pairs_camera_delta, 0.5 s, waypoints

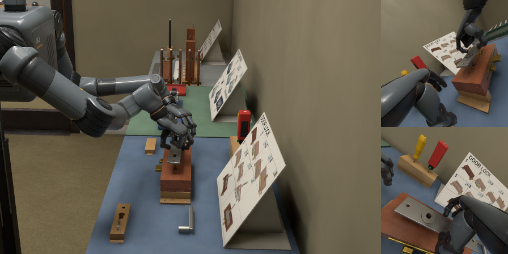R -51 82 1718, -6 94 34, 98 11 -15, 22, tips 18 20 108, 26 71 109, 6 45 63, -14 43 57. L -34 36 1920, 15 99 5, -76 8 65, 64, tips 17 -6 124, 27 -87 125, 6 -87 124, -13 -40 67. Base. Camera 826, 3 -93 -37

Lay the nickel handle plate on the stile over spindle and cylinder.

R: position x=+0 y=+10 z=+2 rotation rx=+1.6 ry=-1.0 rz=-2.0 grip=-15 thumb thumb_x=+2 thumb_y=+11 thumb_z=-3 index index_x=-1 index_y=-9 index_z=-4 middle middle_x=+0 middle_y=+0 middle_z=+1 ring ring_x=+0 ring_y=-1 ring_z=+0 | L: position x=+0 y=+0 z=+0 rotation rx=+0.2 ry=+0.4 rz=+0.1 grip=+1 thumb thumb_x=+0 thumb_y=-1 thumb_z=+0 index index_x=+0 index_y=+0 index_z=+0 middle middle_x=+0 middle_y=+0 middle_z=+0 ring ring_x=+0 ring_y=+0 ring_z=-1 | base forward=+0 left=+0 turn_left=+0.0
